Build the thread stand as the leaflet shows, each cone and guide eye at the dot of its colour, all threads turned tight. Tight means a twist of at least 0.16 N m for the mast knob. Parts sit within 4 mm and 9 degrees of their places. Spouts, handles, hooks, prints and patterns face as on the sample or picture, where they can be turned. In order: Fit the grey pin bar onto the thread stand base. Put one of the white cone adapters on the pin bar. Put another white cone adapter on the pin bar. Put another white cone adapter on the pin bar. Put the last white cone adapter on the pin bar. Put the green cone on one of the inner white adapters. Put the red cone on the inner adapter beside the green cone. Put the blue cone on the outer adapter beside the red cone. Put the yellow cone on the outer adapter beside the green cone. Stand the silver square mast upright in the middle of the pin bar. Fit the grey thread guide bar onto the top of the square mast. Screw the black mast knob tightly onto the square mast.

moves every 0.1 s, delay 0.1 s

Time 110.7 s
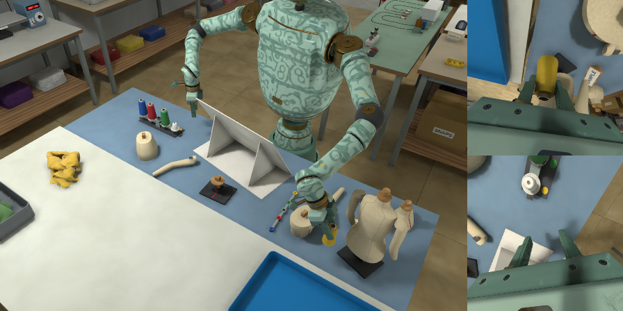C541 R456753615499600500503500600053e461679684 L587745434544587477547500589037e616668487

L501486500
hold
hold
hold
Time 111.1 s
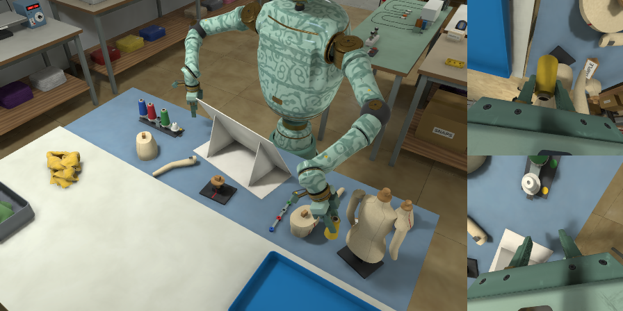C541 R456753615499600500503500600053e461679684 L587740434544587477546500589037e617667487

B500497499
B501489497
B502478494
B502467491
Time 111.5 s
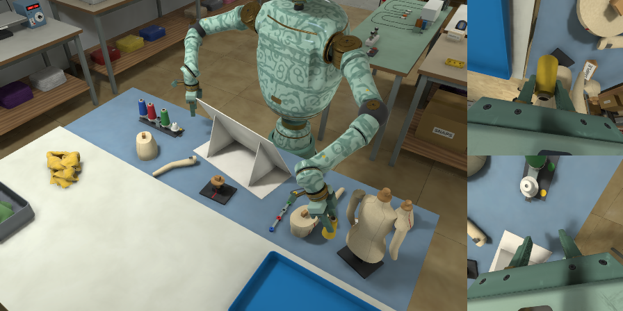C541 R454753617499600500504500600053e460679686 L584741435544587477547499588037e615667488

B502457488
L499498502 B503449486
B503445484
B503443484
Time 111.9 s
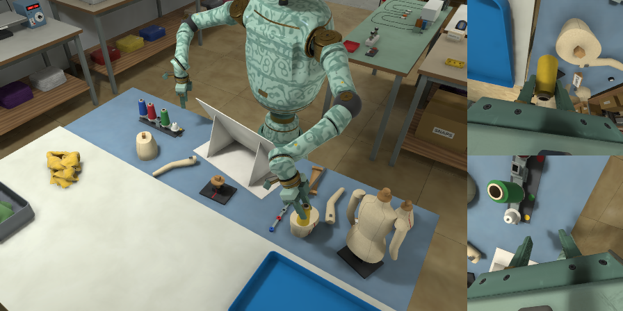C541 R438753640499600500508500600053e446679708 L559741452543587475551499586037e591667504

B504443484
B504444485
B503450486
B502457488
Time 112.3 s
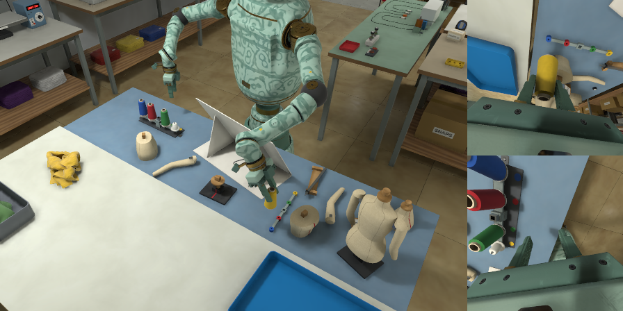C541 R423753661499600500512500599053e436679726 L536740468542587473554499584037e573667517

B502467490
B502477493
B501489497
hold
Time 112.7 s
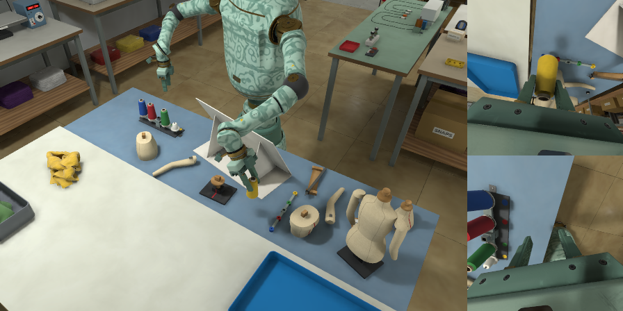C541 R414754674499600500515500599053e428679741 L522740479542587472557500582037e559667528

hold
L497492506500502500500 B500500500
L490481514500505500500
L484472522500507500500
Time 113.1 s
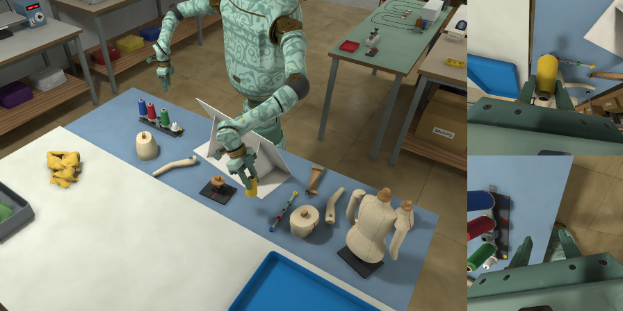C541 R415753674499600500515500599053e428679742 L521737481540587471560500580037e560665528

L481469527500509500500
L478470531500510500500
L475472535500511500500
L473475539500511499500
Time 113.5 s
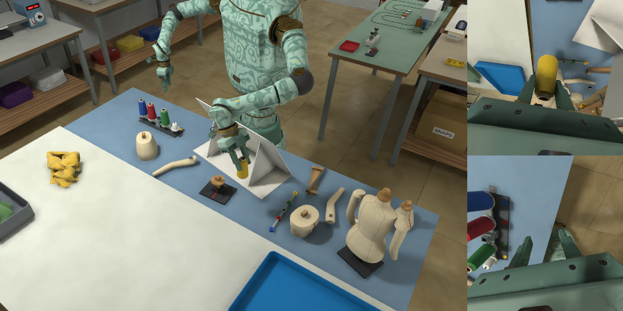C541 R415753674499600500515500599053e428679742 L511724495535587464571501570037e562660527

L472479541501511499500
L470485541501511500500
L470490542500511500500
L470494543500511500500
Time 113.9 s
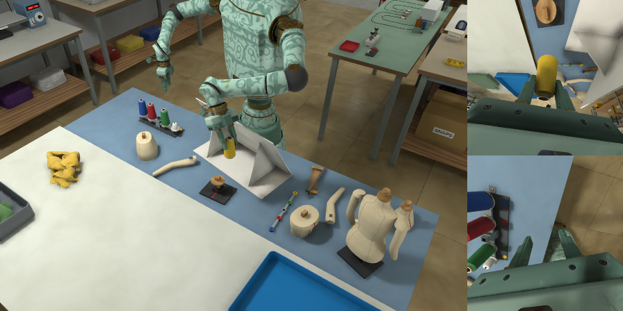C541 R415753674499600500515500599053e428679742 L499717513529587459582500557037e554657527

L469497544501511500500
L469498544501511500500
L469499544500510500500
L470500544500510500500
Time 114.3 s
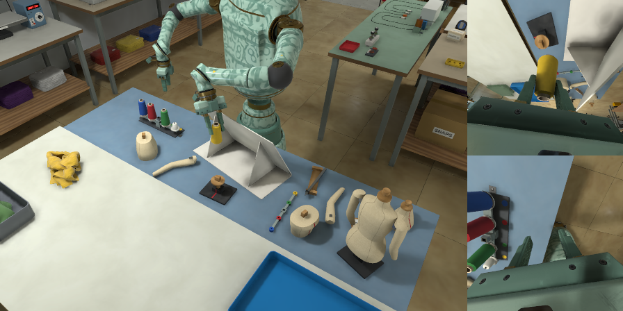C541 R415753674499600500515500599053e428679742 L487716529523587456589500545037e544655529

L470499544500511500500
L470499544501511501500
L470500543501510501500
L470500543500510500500
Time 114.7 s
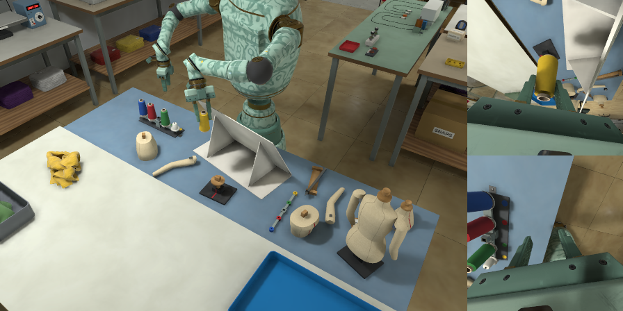C541 R415753674499600500515500599053e428679742 L472716551514587452596500528037e523654537

L470499544500511500500
L469499544500511500500
L470499544501510501500e467505528
L470501544501510501500e470509529
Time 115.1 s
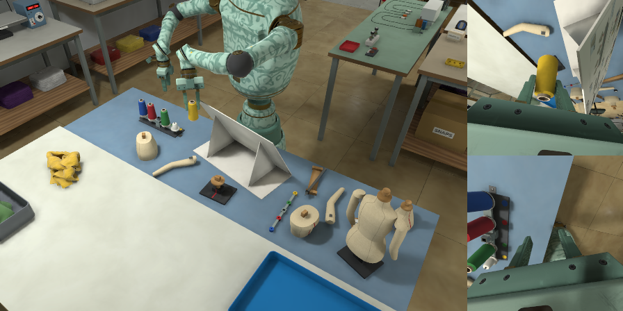C541 R415753674499600500515500599053e428679742 L461716568508586450599499514037e510653545

L470504543500511501500e471511532
L471510542500512500500e474516533
L472516541500512500500
L474524538500511501500
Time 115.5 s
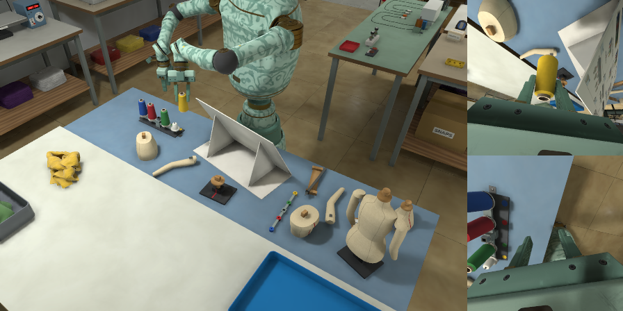C541 R415753674499600500515500599053e427679742 L446721589499587450600499496037e495661564

L475530535500511501500
L477534532500511501500
L479537529500511501500
L482539525500511501500
